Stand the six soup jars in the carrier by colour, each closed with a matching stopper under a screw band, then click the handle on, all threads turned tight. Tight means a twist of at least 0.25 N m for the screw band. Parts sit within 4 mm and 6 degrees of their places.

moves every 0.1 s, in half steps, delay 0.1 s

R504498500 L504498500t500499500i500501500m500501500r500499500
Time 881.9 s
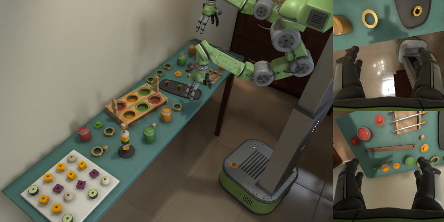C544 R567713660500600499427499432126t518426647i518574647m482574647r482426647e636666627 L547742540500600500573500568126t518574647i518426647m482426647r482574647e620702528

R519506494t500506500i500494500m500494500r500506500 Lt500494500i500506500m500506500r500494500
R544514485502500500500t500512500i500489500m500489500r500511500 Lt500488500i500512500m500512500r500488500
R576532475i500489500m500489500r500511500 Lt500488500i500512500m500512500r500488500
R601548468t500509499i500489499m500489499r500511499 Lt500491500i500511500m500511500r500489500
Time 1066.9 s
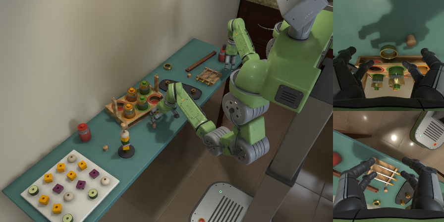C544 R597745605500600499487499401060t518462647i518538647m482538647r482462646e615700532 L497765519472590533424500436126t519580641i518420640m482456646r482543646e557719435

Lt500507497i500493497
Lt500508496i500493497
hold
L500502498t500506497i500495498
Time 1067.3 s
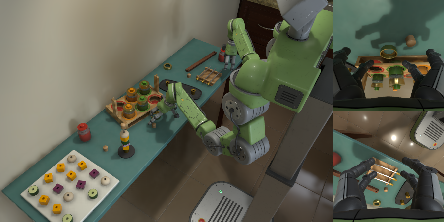C544 R597745605500600499487499401060t518462647i518538647m482538647r482462646e615700532 L497765519472590533424500436126t519589637i518411637m482456646r482543646e557719435

L495520505t500505497i500495498
L491538511t500505497i500495498
L488546514t500505497i500495497
L488542514t500504497i500494496
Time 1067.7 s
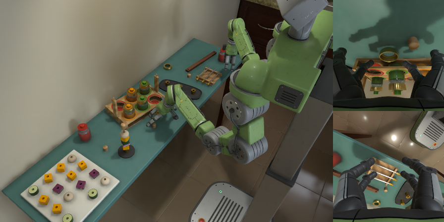C544 R597745605500600499487499401060t518462647i518538647m482538647r482462646e615700532 L495770521472590533424500436126t519596634i518405634m482456646r482543646e556719436

L491532509t500503497i500494496
L495520505
L496510500t500500499i500496497
hold
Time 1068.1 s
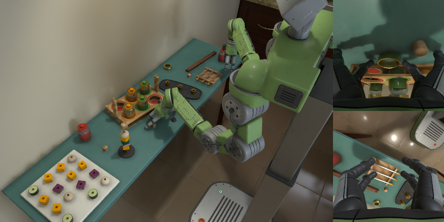C544 R597745605500600499487499401060t518462647i518538647m482538647r482462646e615700532 L493776523472590533423500436126t519599630i518398630m482456646r482543646e555721438

hold
L502498498
Lm500510501r500491501
Lm500512502r500487502
Lm500519498r500481498
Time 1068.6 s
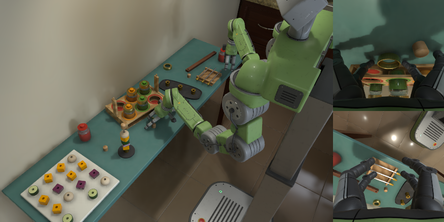C544 R597745605500600499487499401060t518462647i518538647m482538647r482462646e615700532 L493777523472590533424500436126t519598630i518397628m482460647r482540647e555721438

Lm500519497r500481497
Lm500519496r500481496
Lm500519496r500481496
L500498498
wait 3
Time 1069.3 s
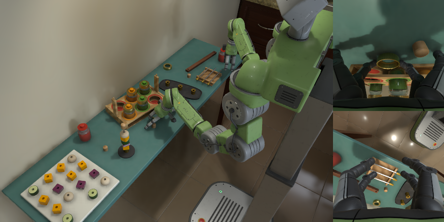C544 R597745605500600499487499401060t518462647i518538647m482538647r482462646e615700532 L493777523472590533424500436126t519598630i518397628m482465647r482534647e555721438

L502488496
L505476493
L509456489
L514440482498498500500
L519422478491494493500
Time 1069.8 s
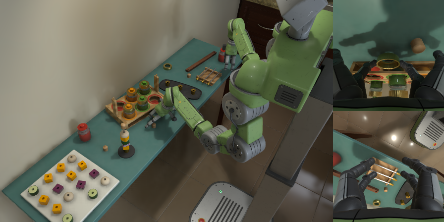C544 R597745605500600499487499401060t518462647i518538647m482538647r482462646e615700532 L494772522472590533424500436126t519598630i518397628m482465647r482534647e555720437

L523410477484486486500
L524406481479470478500
L524412483477452473500
L523422487476434467500
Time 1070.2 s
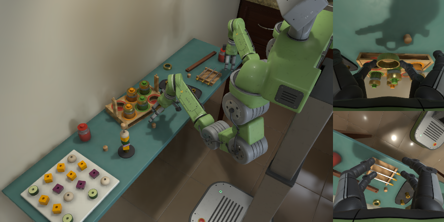C544 R597744604500600499487499401060t518462647i518538647m482538647r482462646e615700532 L499755518477595523431500428126t519598630i518397628m482465647r482534647e554713440

L519436492480424464500
L514456496486422467500
L508472499491430475500
L504486498496456484500
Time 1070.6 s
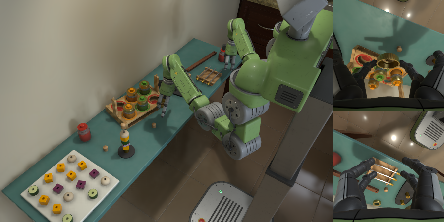C544 R597745605500600499487499401060t518462647i518538647m482538647r482462646e615700532 L503743516493600502474500403126t519598630i518397628m482465647r482534647e548697451

hold
hold
L502498498
hold
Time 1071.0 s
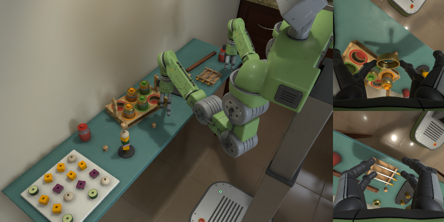C544 R597745605500600499487499401060t518462647i518538647m482538647r482462646e616700532 L504741516500600500493500400126t519598630i518397628m482465647r482534647e546692453

B495495500
B486486500
B476474500
B468465500
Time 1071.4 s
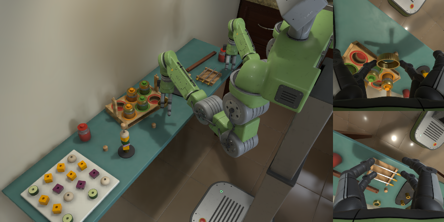C544 R599744605501600499487499401060t518462647i518538647m482538647r482462646e619700533 L505742516501600500493500400126t519598630i518397628m482465647r482534647e549692453

B461458500
B456454500
B455453500
B456454500
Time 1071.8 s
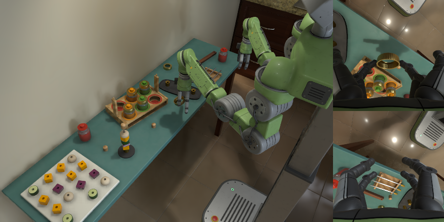C544 R622744610500600499487499401060t518462647i518538647m482538647r482462646e640700537 L529741521500600500493500400126t519598630i518397628m482465647r482534647e571692457

B460458500
B466463500
B474472500
B483482500
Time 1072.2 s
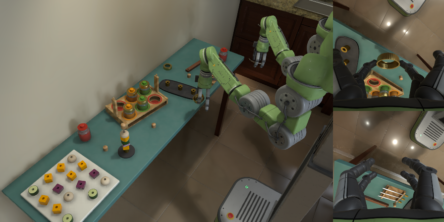C544 R646745615500600499487499401060t518462647i518538647m482538647r482462646e664700542 L553741526500600500493500400126t519598630i518397628m482465647r482534647e594692463

B492492500
hold
hold
hold
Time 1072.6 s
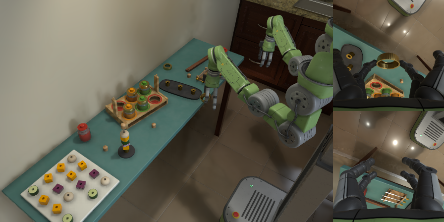C544 R653744616500600499487499401060t518462647i518538647m482538647r482462646e670700543 L559741527500600500493500400126t519598630i518397628m482465647r482534647e601692464

hold
hold
hold
hold
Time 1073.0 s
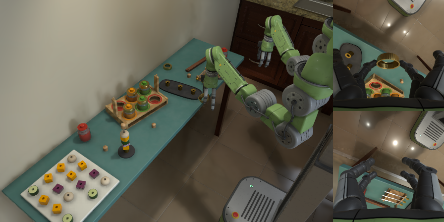C544 R651745616500600499487499401060t518462647i518538647m482538647r482462646e670700543 L558741527500600500493500400126t519598630i518397628m482465647r482534647e600692464

hold
hold
hold
L465502480500530500500
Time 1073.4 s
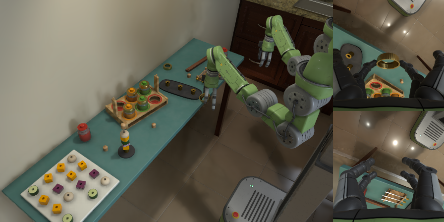C544 R652745616500600499487499401060t518462647i518538647m482538647r482462646e670700543 L559741527500600500493500400126t519598630i518397628m482465647r482534647e600692464

L431504464500560500500
L410506454502576500500
L406506453502576500500
L404506455500576502500
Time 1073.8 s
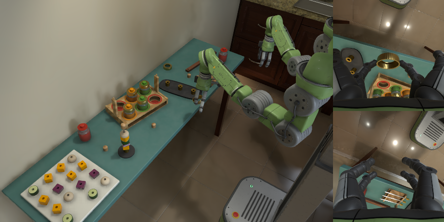C544 R652745616500600499487499401060t518462647i518538647m482538647r482462646e670700543 L547742522500600500460500408126t519598630i518397628m482465647r482534647e595694464

L404506457500578502500
L406506459500578502500
L406506457498576502500
L407506447492576499500
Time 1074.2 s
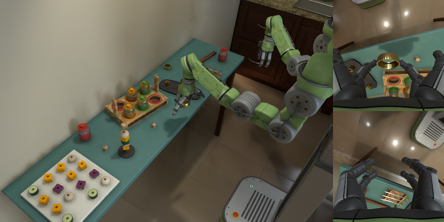C544 R652745616500600499487499401060t518462647i518538647m482538647r482462646e670700543 L527744513501600500418501442126t519598630i518397628m482465647r482534647e584697464

L412506436486576498500
L413506432482578498500
L415506432480578500500
L416506433478576505500
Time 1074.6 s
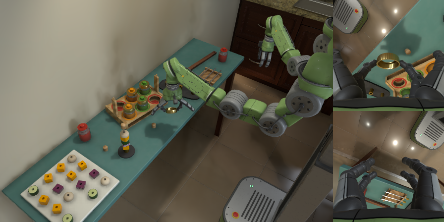C544 R652745616500600499487499401060t518462647i518538647m482538647r482462646e670700543 L509745502501600491400501493126t519598630i518397628m482465647r482534647e572695465

L418506435479576509500
L420506437479576511500
L427506442478574515500
L451506461469560526500
